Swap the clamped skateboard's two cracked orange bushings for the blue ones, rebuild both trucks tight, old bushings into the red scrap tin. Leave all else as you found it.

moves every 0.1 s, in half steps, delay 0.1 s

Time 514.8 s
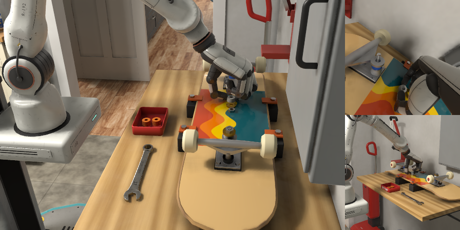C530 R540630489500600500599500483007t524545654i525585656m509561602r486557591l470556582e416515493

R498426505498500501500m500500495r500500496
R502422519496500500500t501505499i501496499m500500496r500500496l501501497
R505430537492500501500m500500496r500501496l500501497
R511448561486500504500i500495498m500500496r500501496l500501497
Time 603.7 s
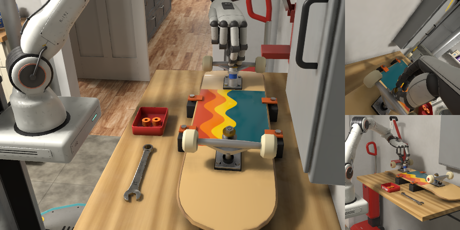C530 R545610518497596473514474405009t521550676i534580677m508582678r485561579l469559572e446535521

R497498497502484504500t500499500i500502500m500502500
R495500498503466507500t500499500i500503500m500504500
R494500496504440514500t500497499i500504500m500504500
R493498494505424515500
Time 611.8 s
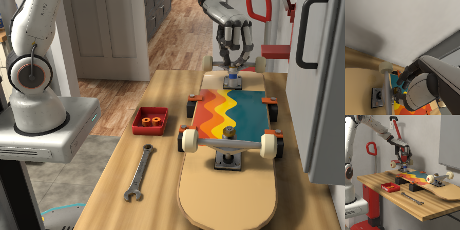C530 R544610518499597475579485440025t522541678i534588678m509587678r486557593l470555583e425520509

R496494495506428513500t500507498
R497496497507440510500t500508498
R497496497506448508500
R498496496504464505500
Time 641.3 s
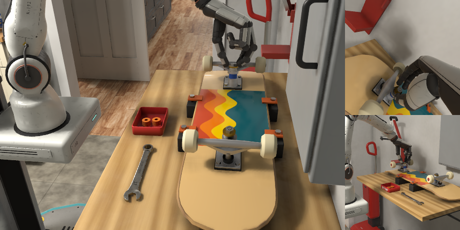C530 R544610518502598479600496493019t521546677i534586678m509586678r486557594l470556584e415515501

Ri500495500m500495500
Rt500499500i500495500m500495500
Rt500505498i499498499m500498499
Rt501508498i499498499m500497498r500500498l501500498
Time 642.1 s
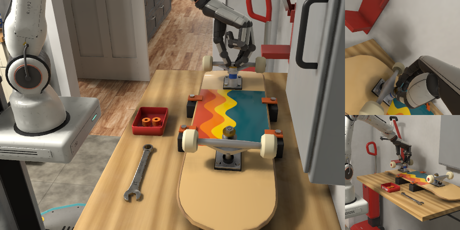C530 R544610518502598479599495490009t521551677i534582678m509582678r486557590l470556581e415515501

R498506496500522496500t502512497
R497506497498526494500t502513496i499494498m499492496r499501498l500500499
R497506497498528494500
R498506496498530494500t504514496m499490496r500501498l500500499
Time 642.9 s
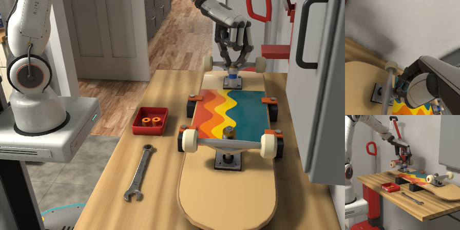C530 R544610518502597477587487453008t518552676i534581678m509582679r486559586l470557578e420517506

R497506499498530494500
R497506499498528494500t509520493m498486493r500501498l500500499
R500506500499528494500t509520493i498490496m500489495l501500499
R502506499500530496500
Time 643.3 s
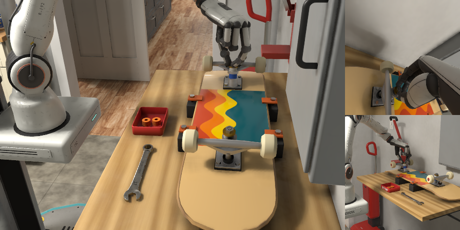C530 R544610518502597476575483436005t517553675i534581678m508580677r486559584l469558577e425519509

R502506499498530496500t511521493i497489496m500489495r500500499l501500499
R502506499498528496500t511522492i497489496m499488494
R500506500498518496500t513523492r499501499l500501499
Rt514524491i497488495m499487493r499501499l500501499
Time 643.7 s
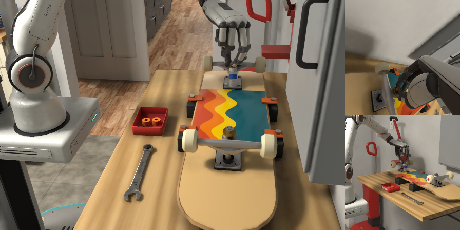C530 R544610518500597475560480423005t515554675i534580677m509580678r486559583l470558576e431523513

Rt515525491m499486493r500501499
hold
Rt512520493i497490496m499489494r500500499
Rt504507498i499497499m500496498
Rt500499500i500501500m500501500r499500500
Rt500498500i500501500m500502500
Rt501498500i500502500m500502500
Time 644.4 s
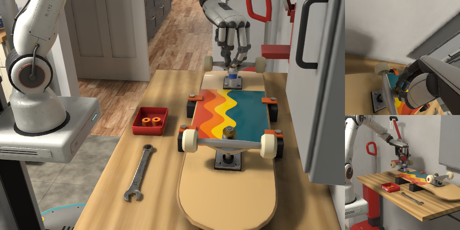C530 R544610518500597474559479422006t514553675i534581677m508581678r486560582l469559575e431523514

Rt502497500i500502500m500503500
Rt503494501i500506500m500507500r500499502l500499502
Rt506492502i500507501r500500504
Rt508492502i500507501r500500505l501497505
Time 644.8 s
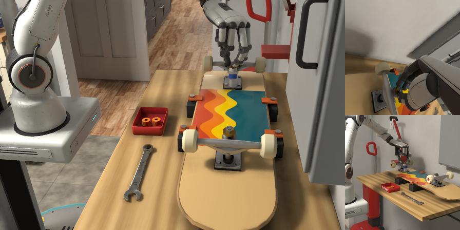C530 R544611518500597474559479422017t515548675i534586677m508587678r485559583l469558576e432523514

Rt507494501i500502500r500500505l501498505
R499494498t503498500m501500500l501498504
R499478503t500501500i500499500r500500503l501500502
R499462507t499502500r500500503l501500503
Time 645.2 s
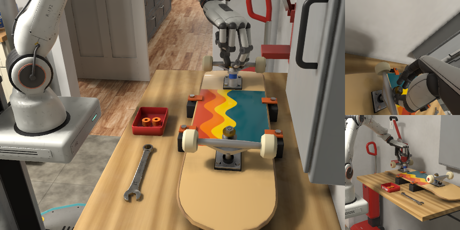C530 R544611518500597474559479422026t522542677i534589678m509589678r485559589l469555581e432523514

R500452509t499502500
R499456507r500499502
R499472503l500500501
Rr500499501
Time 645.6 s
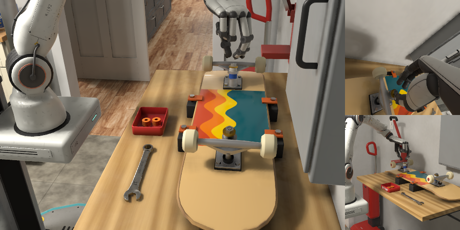C530 R545602520500597474559479422024t522544677i534589678m509589678r486559592l470555584e430523514

Rr500499501
hold
R497498499501496502500t500502500i500498500m500498500
R497500497502476506500t500505499i499498499m499498499l501500499
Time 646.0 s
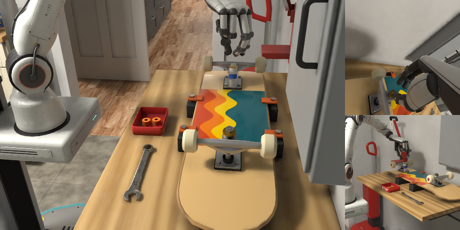C530 R545601520500597474559480422024t522544677i534589678m509589678r486557593l469555585e430523514

R498504494502452510500t500501500i500498500m500499500l501500500
R495504493503442512500t500504499i499498500m500498499r500500499l501500499
R496504495505440511500t501508498i499496499m500496499r500500496l501501497
R497504497505440511500t500499500i500501500m500500501r500500501l500500501
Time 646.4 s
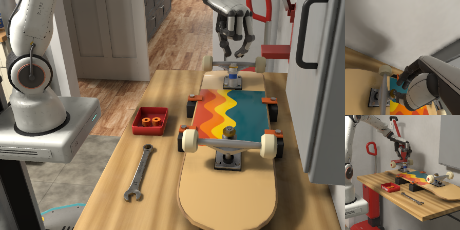C530 R545603519500597476587488452014t522550675i533585677m509585677r486557592l470555583e421517507

R496504495505440511500t499496501i501502501m500502501
R496504495505440511500l500500502
R498506494507442510500
R498510494504462505500
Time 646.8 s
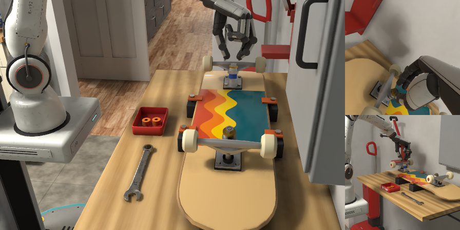C530 R544605519501598478600498493020t521546676i534587678m509587678r486557594l469555585e415515501

R497516493504484500500
R497522493
R497522493
R498514494
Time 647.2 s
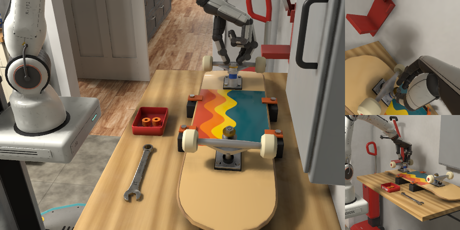C530 R544609518502598480600498500020t521546676i534587678m509587678r486557594l470555585e414515500

hold
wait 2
Rt500505500i500494500m500495500
hold
Ri500493499m500495500
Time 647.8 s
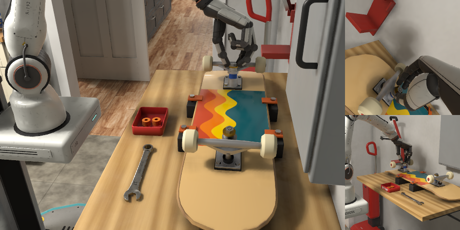C530 R544610518502598480600498500017t521547676i534586679m509586678r486557594l470555585e414515500

Rt500499500i500493499m500495500
Rt501505499i499496499m500497499r500500499
Rt502519494i498492497m499492496r500500496l501501497
Rt503531488i496487494m499487492l501501496
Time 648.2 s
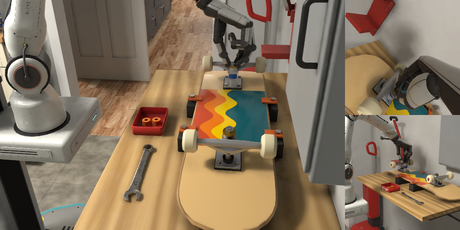C530 R544610518502598480600498500010t521549677i534580678m509582678r486557594l470556584e414515500

Rt504533486i496484493m499484491r500500496
R497500499500502500500t503532487m499482491r500500496l501501496
R499500498499506498500r500500496
R498500496499510498500i497484494r500501496l501501497
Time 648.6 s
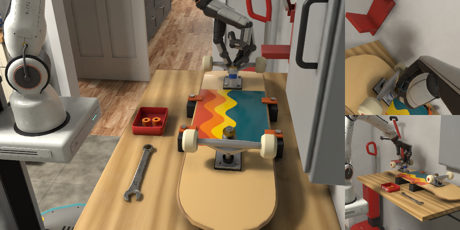C530 R544610518502598480600498500007t522552676i534579678m509583678r486557589l470557580e414515500

R498502496499514498500r500501496l500501497
R498502496498528496500
R497502499498550490500r500501496l500501497
R499502498496566486500
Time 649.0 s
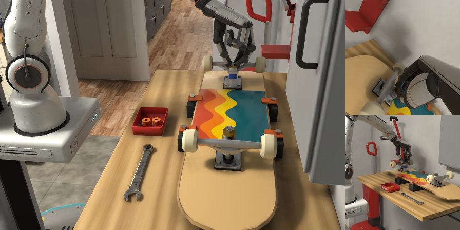C530 R544610518502598479598494482006t520553676i534578677m508583678r486558584l470558576e416515503

R498502496496574486500t507530488r500501497l500501497
R498502496496580486500i496487495m499480490r499502498
R498502494496582486500
R498506494496582486500t510528489m499482490r499502499
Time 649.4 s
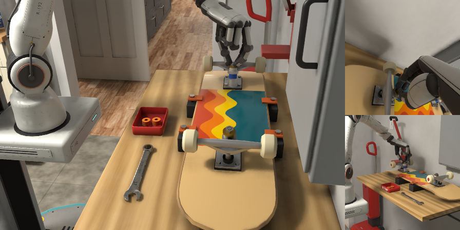C530 R545609519502597477578484439001t514556674i534574676m509584679r486560580l469559573e424519509

R498510496494582487500
R497512497495578489500
R497512497497558493500
R497512497498538496500
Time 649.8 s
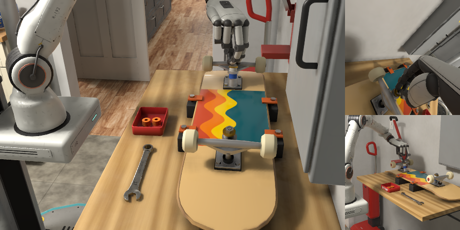C530 R545609518499597475524475406000t512563672i533571675m509578676r485561580l469559572e443532520

hold
R494512496498506501500
hold
R494512496501502502500
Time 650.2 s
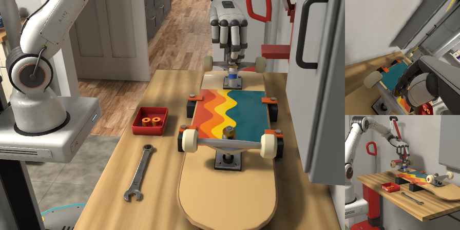C530 R545609518499596473513474404000t511563672i533570675m509578676r485561580l469559572e445535521

hold
hold
R494510496502498504500t513519492i498494496m499488494
R494508496502494504500t512509497i499500499m499493497r500499502l501499502
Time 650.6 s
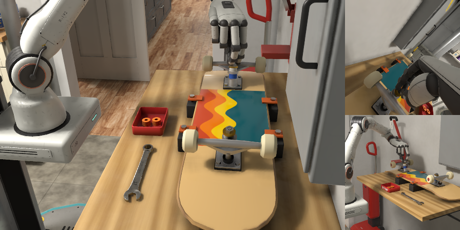C530 R545609518499596474514474404000t511563672i533570675m509578676r485561580l469559572e445534521

R494506496500490504500t510494502i500510502m500503500r500498505l501497507
R494506496501482506500t508484505i501515503m501508502r500497511l502495508
R494506496502458510500t508482505i502515503m501508502r500498507l501498509
R496508495504432514500t508480505i501511502
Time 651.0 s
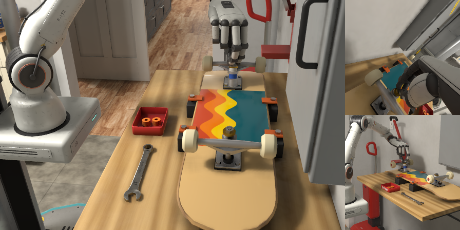C530 R545609518498596474523475406000t515561672i533579676m509582677r486558586l470556578e443532520

R495510498505420517500t509479505i500503500r500500503l500501504
R495510498503416518500t508480505i499499500
R497504497505412515500t503493502r500500503
R494494496506414515500t498504500r500499502
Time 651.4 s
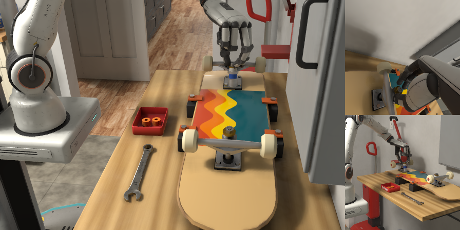C530 R544610518499597475571483432027t525539677i534588678m509587678r486558592l469556585e428521511

R494494496506424513500t496508499
R497496497506432513500
R499496498507444510500
R499494498505468502500
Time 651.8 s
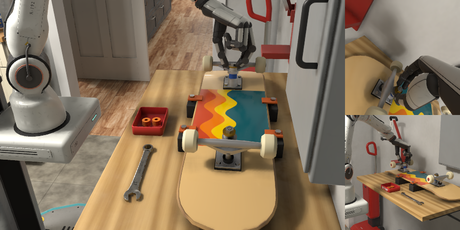C530 R544610518500597477598495482021t522544677i533587678m509587678r486557594l470556585e417516502

R499494498504488498500
hold
hold
Rt500505500i500496500m500496500
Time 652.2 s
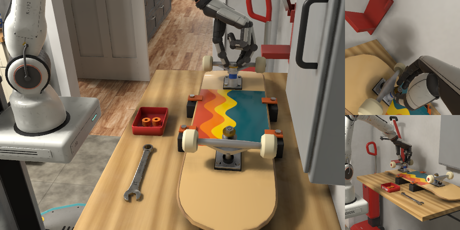C530 R544610518502598479600497497021t521545677i533587678m509587678r486557594l470556585e415515500

Rt500506500i500495500m500495500
Rt500506500i500495500m500494500
Rt500501499i500494500m500494500
Rt500504498i500499499m500499499
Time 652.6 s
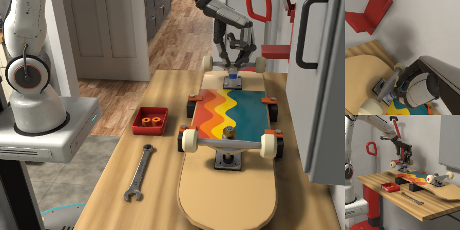C530 R544610518502598479600497496013t521549678i533583678m509583678r486557594l470556585e415515500

Rt500509497i499497498m499497497r500500498l501500498
Rt501511497i499497498m499496497r500501497l501500497
R497500499500504500500i499496499r500501496l500500496
R497502499499510498500t501510498i499495499m500494498r500501497l500500497
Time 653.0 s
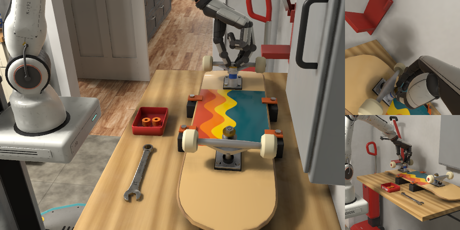C530 R544610518502598479600497496010t521551676i533582678m509582678r486557592l470556583e415515500

R497502499498514496500t501511498r500501497l500501497
R497502497498518496500t502512497m500493498r500501497l501501497
R498502496499528494500t502513496i499494498m500492497
R499502498499536494500t502513496
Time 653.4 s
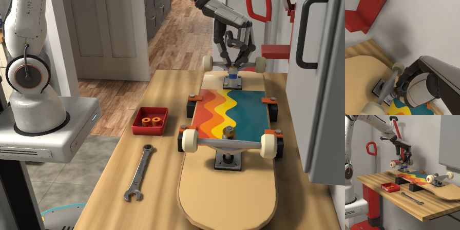C530 R544610518502598479599494484009t520552677i533582678m509582679r486558587l470557579e416515502

R499504498498534494500t503514496i499493498m499491496r500500499
R498504496498530494500t504515495m499490495
R498506494498528494500t506516495m499489495l500500499
R498506496498530494500t507517495i498493498r499501499
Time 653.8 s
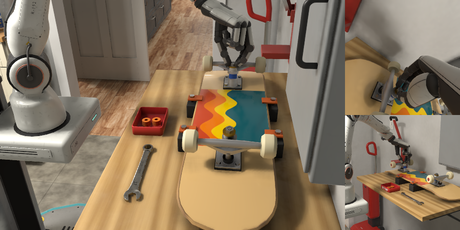C530 R544610518502597478593490464008t518552676i534580678m509583679r486558586l470557578e419516504

R498506496498530496500t507518494i498493497m500488494
R498506494498528496500t508519494i498493497r500501499
R498506494498528496500t510520494i498493497m499487494r500500499l501501499
R497506497498530496500t511521493i498492497m498486493r500500498
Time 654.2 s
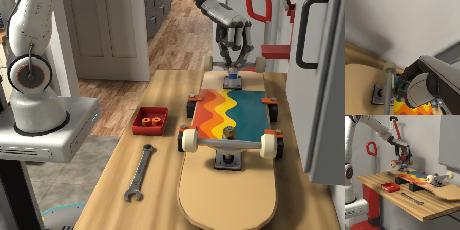C530 R544610518502597477583485446008t516552676i534579677m510583679r486559585l469557577e423518508

R497506497498530496500
R499506498498528494500t511522492i497489496r500501499l500500499
R501506497498528494500
R501506497498528496500t512524492i497487496r500501499l500500499
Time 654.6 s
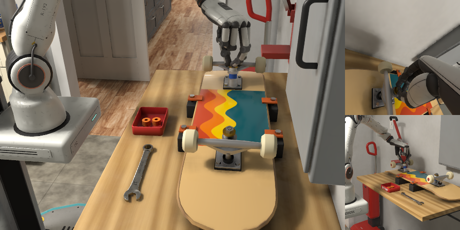C530 R544610518501597475567481428005t517554676i534581678m508580677r486559584l469558576e429522512

R502506499500528496500
R502506499500528496500t514525491i497486495m500488494r500500498
R501506497498528496500t515526490m500487493l501501499
R501506497498528496500t516527490i496486494m500486493
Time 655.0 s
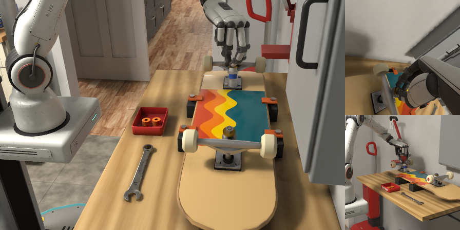C530 R544610518500597475550478416005t515554675i534580678m508581678r486560582l469558575e435526516

R501506497499530494500t517528489m500485493r499501499
R499506498499530494500t518529489i496486494m499484492l500500499
R499506498500528496500t520530488i496485494r500501499
R499508498500526496500t520531488m498482491r500501499l500500499
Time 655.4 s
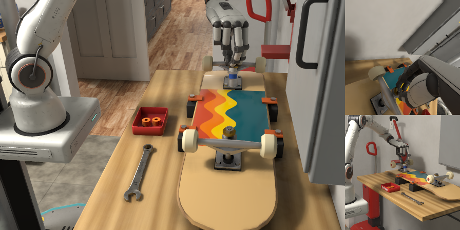C530 R544610518499597474532475408005t513554675i534579677m509582678r485560581l469559574e441530519

R499508498501518497500t521532487i496484493m499481490r500501498
Rt523532486
hold
hold
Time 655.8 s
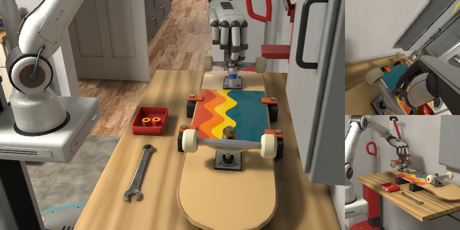C530 R544610518499597474522475406004t514556675i533579677m508583679r486561580l469559573e443532520

R499510494501498502500t514519494i498490497m500486493
R499510494500492504500t497499501i500499500m500506504
R499508494500488504500t492492502i501503501m500511505
R499510494500482504500t492491501i501504500m500511504
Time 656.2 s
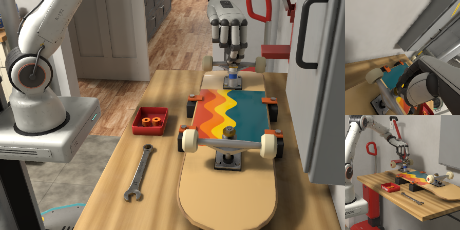C530 R544609519498597474526475407000t522562673i533577676m508575676r486561580l469559573e441531519

R497508493501462508500t493491502i500505501m500508502
R492508492504442514500t495491502i500504501m500505501
R490508491505432515500t497487503i500505501m500505500r500499502l500499502
R492510492502430514500t500484503m501502499r500496505
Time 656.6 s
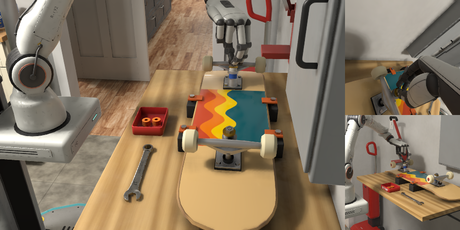C530 R545608518499597475556480420004t518559673i533582678m508586679r486561580l469559573e431523513

R492510492504430514500t501482504i500503500r500495506l501498507
R496500495506430513500t505490502r500498508l501499505
R497496497505432511500t504497501r500500506
R497496497505436511500t502503500i501501501r500501505l500500502
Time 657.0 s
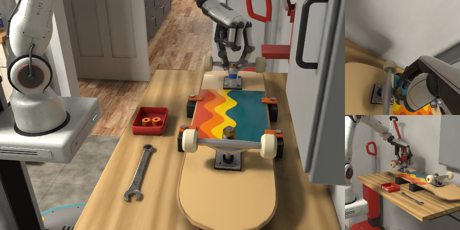C530 R544610518500597476587489453024t519541677i533586678m509588678r486556587l469557579e422518506

R498496496505458507500t501505499i501501500r500500503l500500502
Rr500500503l501500502
R497498499501498497500l501500502
Rl501500502
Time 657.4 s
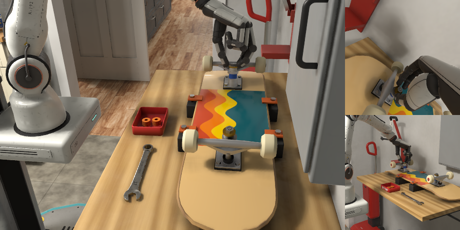C530 R544610518501598478598495482021t522545677i534587678m509588678r486557592l469557581e416515502

Rl500499502
R498498496t500502500i500498500m500496499l501499502
Rt500504500i500496500m500494499
hold
